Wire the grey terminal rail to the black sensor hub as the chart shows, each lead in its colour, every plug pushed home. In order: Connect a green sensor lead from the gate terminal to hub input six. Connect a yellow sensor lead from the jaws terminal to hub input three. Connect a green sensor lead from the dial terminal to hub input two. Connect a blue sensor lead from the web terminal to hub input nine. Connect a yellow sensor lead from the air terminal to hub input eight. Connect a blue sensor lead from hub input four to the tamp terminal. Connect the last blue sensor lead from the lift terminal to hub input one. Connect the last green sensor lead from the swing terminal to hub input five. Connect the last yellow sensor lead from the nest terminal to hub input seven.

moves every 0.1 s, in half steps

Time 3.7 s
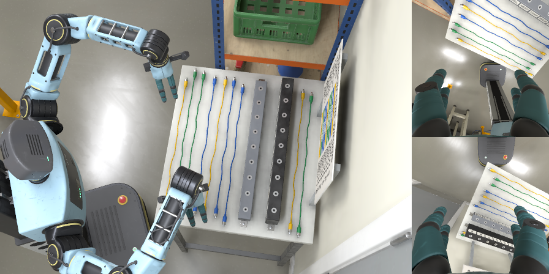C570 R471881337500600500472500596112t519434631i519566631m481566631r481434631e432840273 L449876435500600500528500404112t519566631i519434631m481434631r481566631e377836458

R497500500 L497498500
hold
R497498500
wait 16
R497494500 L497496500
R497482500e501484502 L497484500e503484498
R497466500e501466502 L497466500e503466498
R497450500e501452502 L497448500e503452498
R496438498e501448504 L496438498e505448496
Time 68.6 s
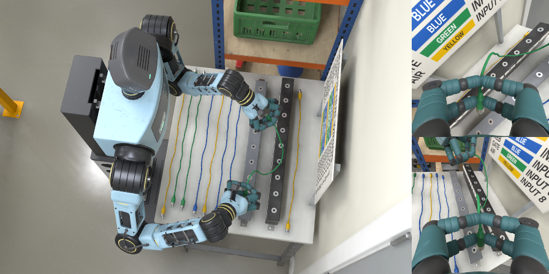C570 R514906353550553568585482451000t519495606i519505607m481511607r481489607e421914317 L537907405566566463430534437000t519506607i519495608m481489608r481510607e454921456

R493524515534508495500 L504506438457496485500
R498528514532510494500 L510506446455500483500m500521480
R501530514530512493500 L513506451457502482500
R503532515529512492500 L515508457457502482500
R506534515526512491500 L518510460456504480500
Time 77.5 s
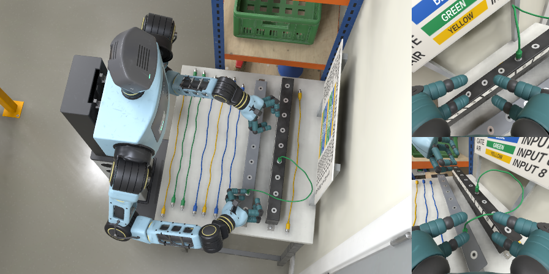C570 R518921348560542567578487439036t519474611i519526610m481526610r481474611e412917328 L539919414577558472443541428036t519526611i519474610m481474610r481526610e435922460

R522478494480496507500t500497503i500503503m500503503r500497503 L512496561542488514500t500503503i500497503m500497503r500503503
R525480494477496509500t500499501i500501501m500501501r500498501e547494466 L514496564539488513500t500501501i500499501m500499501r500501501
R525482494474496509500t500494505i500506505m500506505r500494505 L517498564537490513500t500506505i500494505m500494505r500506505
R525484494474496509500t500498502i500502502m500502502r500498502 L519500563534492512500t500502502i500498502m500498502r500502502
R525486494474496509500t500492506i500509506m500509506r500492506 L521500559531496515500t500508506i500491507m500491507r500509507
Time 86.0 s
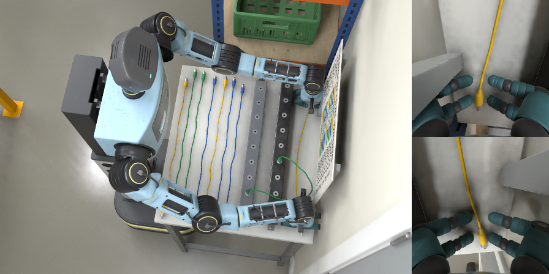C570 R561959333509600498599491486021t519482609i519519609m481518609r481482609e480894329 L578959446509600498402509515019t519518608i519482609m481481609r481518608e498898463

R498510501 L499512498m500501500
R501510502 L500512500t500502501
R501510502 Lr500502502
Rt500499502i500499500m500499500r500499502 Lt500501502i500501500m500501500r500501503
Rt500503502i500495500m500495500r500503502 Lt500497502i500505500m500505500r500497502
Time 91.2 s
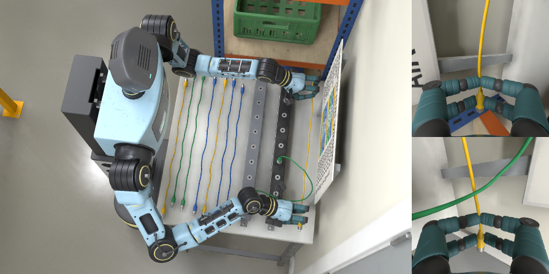C570 R560927331584552484550414489000t519495606i519505607m481511608r481489606e444906309 L578927443583554484447584506000t519505606i519496607m481489608r481511606e462920473

R472408493504490495500 L477408492495506494500
R471400494504490499500 L474400494495506496500
R466392498506490501500 L469392495496506498500
R466386500505490504500 L466386498494506499500
R462384505506492505500m500479479 L464380501496506501500
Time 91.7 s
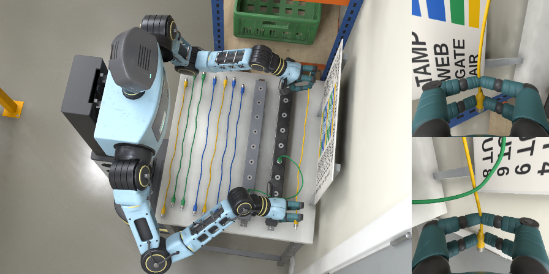C570 R554904330586551492550414490000t519495606i519505607m481511608r481489606e442897299 L572904441584550478450586505000t519505606i519496607m481489608r481511606e465919474

R460382509507492510500 L460378507495504504500
R453384517509494516500 L455378513496500508500
R445390523513494521500e543454484 L447388516497496512500
R432420529517496530500 L439424518497492520500
R424454535521498536500 L432468515496488525500
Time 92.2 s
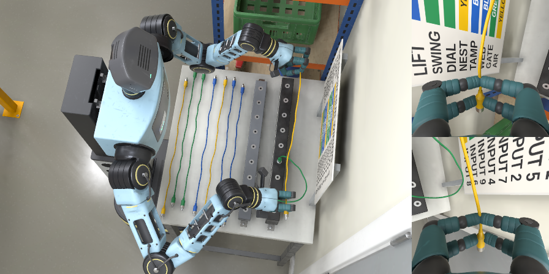C570 R542880334579561500560422485000t519495606i519505607m481511608r481490606e448888294 L561879444581555477444583502000t519505606i519496607m481489608r481511606e479914472

R423494541525500538500 L434516511492484530500
R430522546527502537500 L441548511491478531500
R443536554529502533500 L454562509486472528500
R456538562530504530500 L466562508484466522500
R469534567530504525500 L478556506481462514500
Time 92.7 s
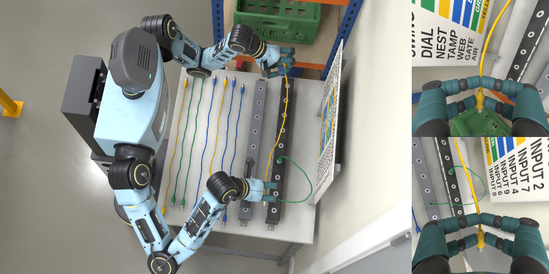C570 R528884345561578515578445469000t519495606i519505607m481511609r481490606e452889296 L549888446571568485430569483000t519505606i519496607m481489608r481510606e474917469

R478532568527504520500 L488550507480460510500
R482528567526504516500 L492544506479458505500
R487524567527504513500 L495540506480458500500
R491522566525504511500 L496536505482458496500
R494522564524506510500 L498534507482458493500
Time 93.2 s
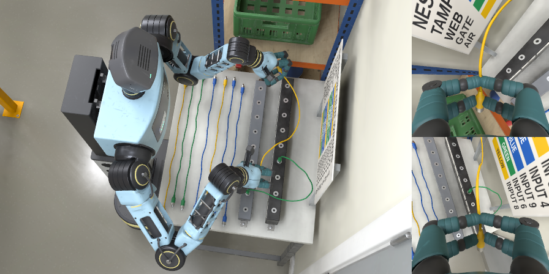C570 R524891361552580529582463456000t519495606i519505607m481511609r481490606e455896303 L547898448572569497439562450000t519505606i519496607m481489608r481510606e463921464

R497522564525506507500 L500532507483458490500
R498520566526506506500 L501532509482460489500
R501522569528508504500 L499532508482460486500
R506522572528508502500 L497532510481462484500
R509522577530510500500 L495534511479464481500
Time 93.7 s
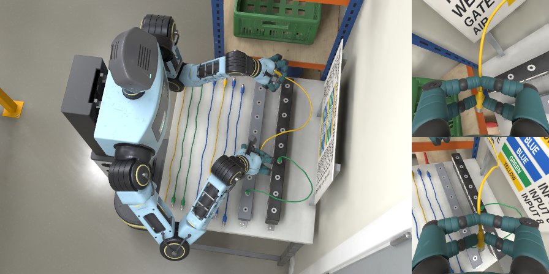C570 R525896376550575542581477445000t519495606i519505607m481511609r481490606e456903311 L548906450577563512465557426000t519505606i519496607m481489609r481510606e451922460

R514524584533510498500 L491534511476468478500
R522524588537512493500 L488536514476476473500
R529524590539514489500 L483534515473482470500
R533524590538516485500 L481532514472492468500
R538522586536516481500 L478530514469500468500
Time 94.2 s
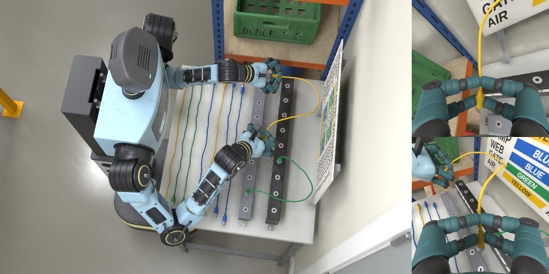C570 R531901396558559556574491433000t519495606i519505607m481511609r481490606e452913324 L546914453585550515490544411000t519505606i519496607m481488609r481510606e433921461

R540520579532514479500 L476526515469510468500
R542518571530514476500 L473522514469516468500
R543518565527514476500 L473518514470520470500
R544518560526514474500 L473518514470522472500
R544522560524512475500 L475522513468522474500
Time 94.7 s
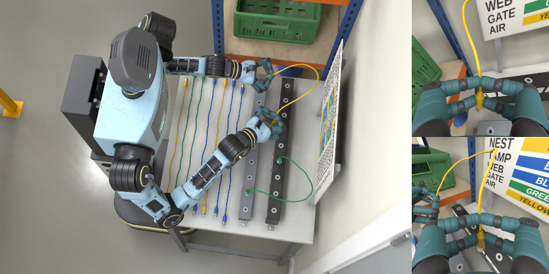C570 R542905413572535560565496424000t519495606i519505607m481511609r481490605e447919338 L541919455595530494487523404000t519505606i519496607m481488609r481510606e415915475

R542528558523512474500 L475528513468520474500
R540538555521512475500 L475538510470518475500
R536544550521514477500 L477544509472516478500
R527550540516512481500m500478478 L479548505475514483500m500522478
R518554531512510486500 L482550503480510490500
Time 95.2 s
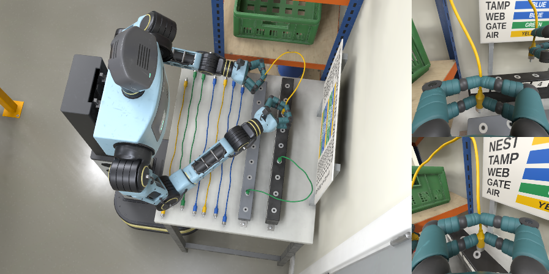C570 R552913426582511557557498418000t519495606i519505607m481512609r481490605e443921353 L536927457597509476476503403000t519505606i519495607m481488609r481510606e409909487

R510550517507506490500 L489544498488508494500
R506542508505504494500 L494538495493504498500
R501524502 L498522494
hold
hold
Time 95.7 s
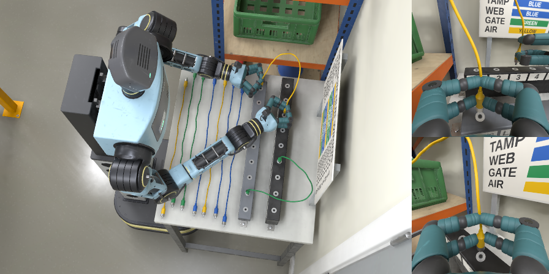C570 R553921428584505554555498416000t519495606i519505607m481511609r481490605e442921358 L535934457596505473473498404000t519505606i519495607m481488609r481510606e411909489

hold
hold
hold
R498500497 L498498497
R499500496
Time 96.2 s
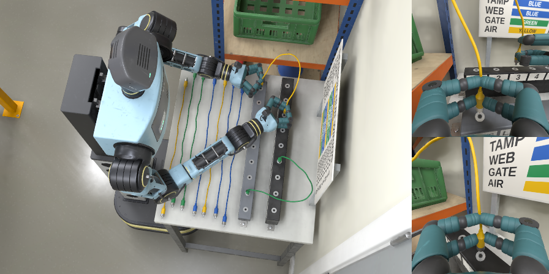C570 R553921428584505554554498416000t519495606i519505607m481511609r481490605e442921358 L535934457596505473473498404000t519505606i519495607m481488609r481510606e411909489

hold
R498498497
hold
hold
hold
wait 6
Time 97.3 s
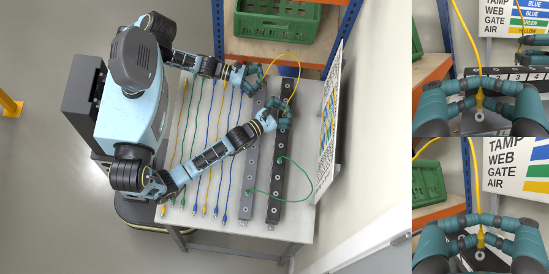C570 R553921428584505554555498416000t519495606i519505607m481511609r481490605e442921357 L535934457596505473473498404000t519505606i519495607m481488609r481510605e410909489

hold
hold
hold
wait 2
R497502500 L498504497
R497506500 L498508497i500519480
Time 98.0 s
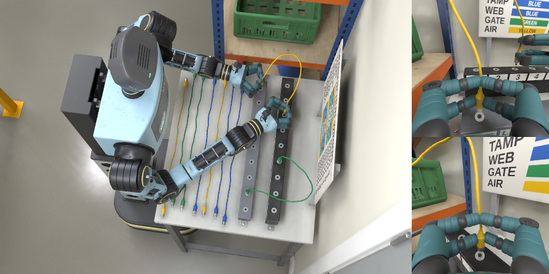C570 R553922428584505554554498416000t519495606i519505607m481511609r481490605e442921357 L535935457596505472473498404000t519505606i519495607m481488609r481510605e411909488

R496508498 L498510497503500500500
R496506498 L499508498
R496506498 L499508498
R497506500 L499508498
R497508500 L499508498
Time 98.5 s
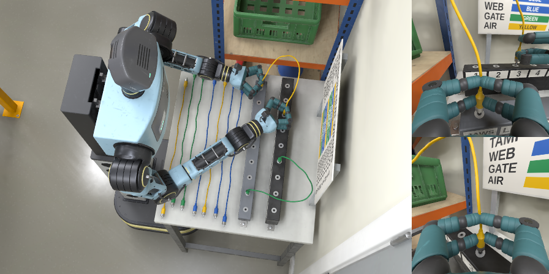C570 R553924428584505554554498416000t519495606i519505607m481511609r481490605e442921357 L535937456596506473473499404000t519505606i519495607m481488609r481510605e411910488

R499508498 L497510500
R499510498 L497510500
R499510498 L496510498
hold
R499506498
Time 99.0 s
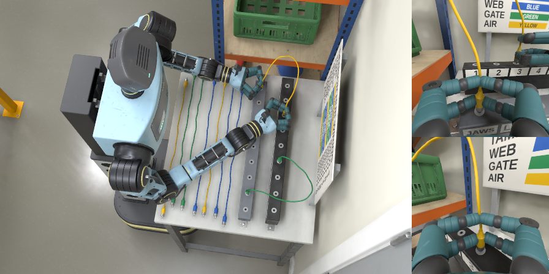C570 R553925428584505554555498416000t519495606i519505607m481511609r481490605e442921357 L535938456596506473473499404000t519505606i519495608m481488609r481510605e412910488

L499506498
hold
hold
hold
R499508498 L497508500
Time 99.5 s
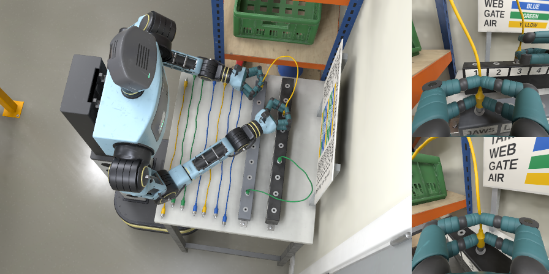C570 R553925428584505554555498416000t519495606i519505607m481511609r481490605e442921357 L535939456596506472472499404000t519505606i519495608m481488609r481510605e412910488

R499512498 L497512500
R499516498 L497514500
R499518498 L497518500
R500520500 L499518498
R502520499 L499520498
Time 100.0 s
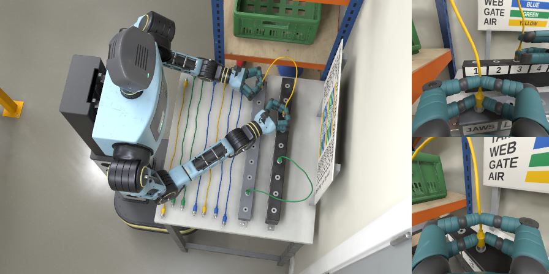C570 R553927428584505554554498416000t519495606i519505607m481512609r481490605e443921357 L535940456596505472472500404000t519505606i519495608m481488610r481510605e412910487

Lr500482484
L499512498498500501500
Lm500523476
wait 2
R499508498 L499506498
R499504498 L499502498m500522477r500482485
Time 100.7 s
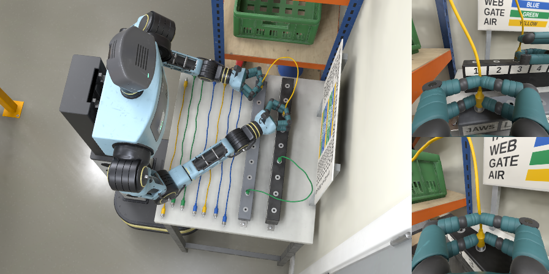C570 R553927428584505554555498416000t519495606i519505607m481512609r481490605e443921357 L535940456596505472472499404000t519505606i519495608m481488610r481509605e412911488

Rt500506494i500488488m500483484r500513490 Lt500494494i500513486m500517483r500487490
Rt500496500i500501498m500495495r500502499 L499502498t500504500i500499497m500505494r500498499
R499504498t500488503i500512502m500505500r500493503 Lt500512503i500488501m500495499r500507503
Rt500487503i500514503m500506500r500492504 Lt500513504i500486502m500494499r500509504
Rt500488503i500514503m500506500r500492504 Lt500512504i500486502m500495499r500509504
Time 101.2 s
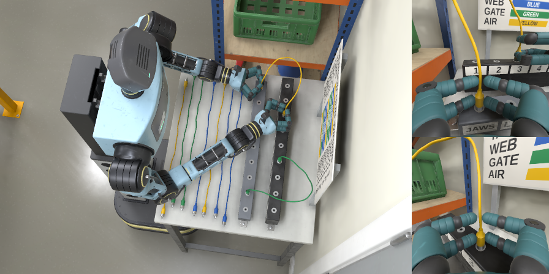C570 R553927428584506554555498416011t519486608i519513608m481515609r481485608e442921357 L534941456596506472472499404011t519514608i519487608m481484609r481514607e412910488

Rt500495501i500507501r500495502 Lt500505501i500493501
Rt500499500i500502500m500501500r500499500 Lt500501500i500498500m500499500r500502500
R496498498t500502500i500499500 L494498499t500499499i500501500
R489496491 L487496502r500499499
R477494485t500501500 L475494506t500499500r500499500
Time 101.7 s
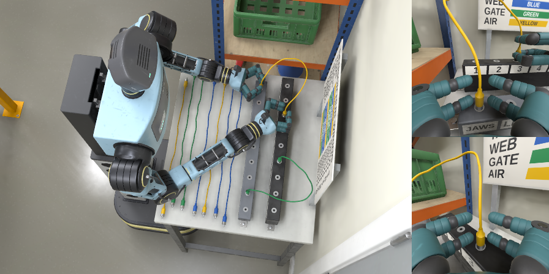C570 R553927428584505554555498416021t519482609i519519609m481518609r481482609e442921357 L534940457596506472472499404021t519519609i519481609m481481609r481519609e411910488

R462490475 L458490511
R453488470 L447488512e457468502
R447484464 L439484515e451460501
R447484464 L439484515e451458501
R456486470 L449486512
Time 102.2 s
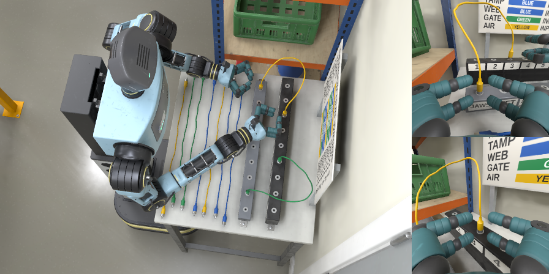C570 R543925421584506554555498416020t519482609i519518609m481518609r481482609e432923351 L523938460596506472472499404020t519518609i519482609m481481609r481518609e402902489

R467490479 L463490510
R482494489 L479494505
L491498501
hold
hold
R499500498
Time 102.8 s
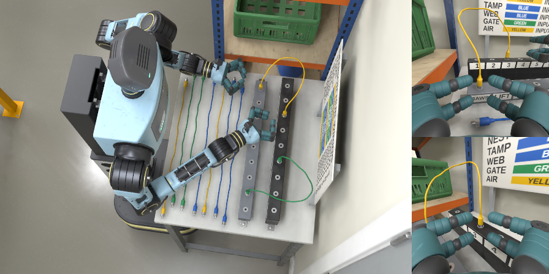C570 R538923419584505554555498416020t519482609i519518609m481518609r481482609e427923348 L518936461596506472472499404020t519518609i519482609m481481609r481518609e398898489

hold
L500502500
hold
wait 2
L499498498
R499492498e502490496 L499490498e500492500
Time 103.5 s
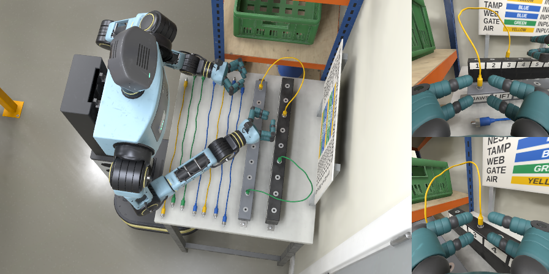C570 R538923419584505554555498416020t519482609i519518609m481518609r481482609e427923348 L518937461596506472472499404020t519518609i519482609m481481609r481518609e398899489

R499478498e502476496 L499478498e500478500
R499460498e503462498 L499460498e500462500
R499446498e502454499 L499446498e498452501
R499440498e500452500 L499440498e497448502
R499444498e500452500 L499444498e498450501
